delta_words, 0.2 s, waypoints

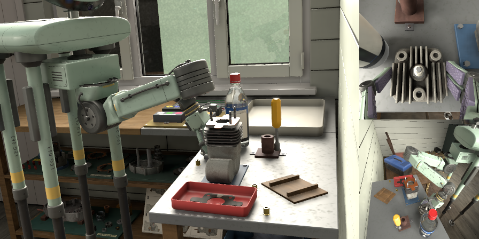R 93 505 1466, 49 85 -17, -33 1 -94, 102. Base. Camera 536, -2 26 97, 100 8 0

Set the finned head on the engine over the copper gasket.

R up 35 near 1 tipaway 0 close 20 B500500500
